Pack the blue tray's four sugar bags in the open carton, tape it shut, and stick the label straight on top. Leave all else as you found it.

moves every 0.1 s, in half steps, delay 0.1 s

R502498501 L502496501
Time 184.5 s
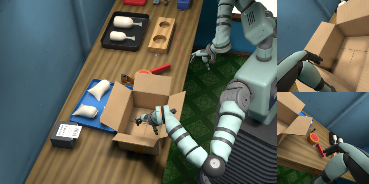C547 R563833596500600500422500562081t513490603i518589604m503590605e604762647 L495848511500600500578500438081t513510603i518411604m503411605e558820440

R504492499e503488495 L504490501e499486498
R504478499e511462487 L504478499e502462493
R506462498501500502500e517442481 L504462499501500502500e502440491
R506452498e521434479 L506450498e500428492
R504450501e520438484 L506448498e498432494
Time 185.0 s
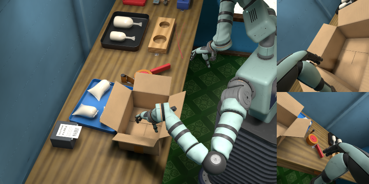C547 R563828596500600500422500562081t513490603i518589604m503590605e607754645 L495844511500600500578500438081t513510603i518411604m503410605e558812439

R502450501e518440484 L502450501e497436497
R502456501e513446486 L501456502e497442497
R501458502e511450487 L501458502e497446497
R502458501e509452487 L502458499e497446497
R502458501e509450487 L502458499e499444496
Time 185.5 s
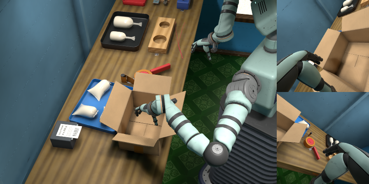C547 R563814596500600500422499562081t513490603i518589604m503590605e612738641 L495830511500600500578500438081t513510603i518411604m503411605e557795437

R502458501e509448487 L502456501e498442499
R502464501e504452486 L504462501e498446499
R502476501e499462488 L502474501e498456499
Re497482490
hold
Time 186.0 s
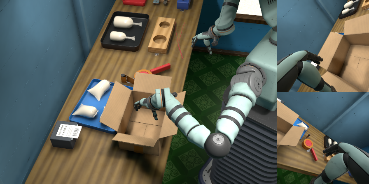C547 R563805596500600500422499562081t513490603i518589604m503590605e614725638 L495821511500600500578501438081t513510603i518411604m503411605e557780437

hold
R502494501500500500500 L502494501500500500500
hold
R507496496493500498500 L505496505500502500500
R519500486470502488500 L510496522507512502500
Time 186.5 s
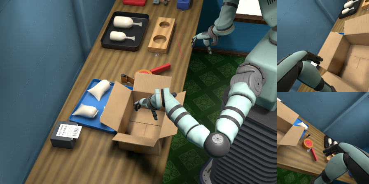C547 R563806596500600500422500562081t513490603i518589604m503590605e614724638 L494822511500600500578500438081t513510603i518411604m503411605e557779437

R529504479445502480500 L513498540514522504500
R533506478435502477500 L514500548514526504500
R533506478433502475500 L514500550514526504500
R531502479433502475500 L515500548516528504500
R529498479433504475500 L515500546516528504500
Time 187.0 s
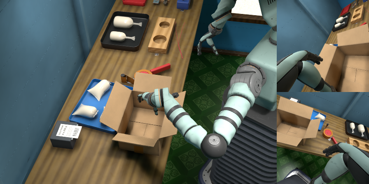C547 R571807588518584450427546551081t513490603i518589604m503590605e621739656 L497822523498599512563511423081t513510603i518411604m503410605e555783439

R528492482433508477500 L514500544516526504500
R528486488433512477500 L515500546516526504500
R525480493432512480500 L513500546516526504500
R520476498432512480500 L513500546516526504500
R518474503433514477500 L515500546516526504500
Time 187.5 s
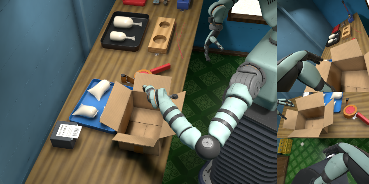C547 R577804583525540412442579520081t513490603i518589604m503590605e634763670 L500823534499597525543523413081t513510603i518411604m503410605e551791443

R516474506433514477500 L517500545516526504500
R514472513434516479500 L516500543516526504500
R512472521433518477500 L516500543516526504500
R511472530433520477500 L518500543514526504500
R508470535435520477500 L518502543514526504500
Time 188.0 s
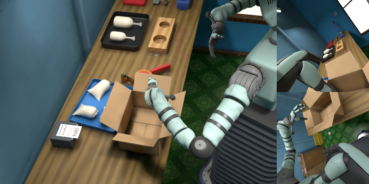C547 R580794587510470405461587469081t513490603i518589604m503590605e648787673 L504824549504592540517539409081t513510603i518411604m503411605e546803450

R505470540435520477500e558572484 L518500543516526504500
R504472543435522477500 L518500543516526504500
R503476549435522477500 L518502543514526504500
R505482555435522477500 L518502543514526504500
R506490565437522476500 L518502541516526504500
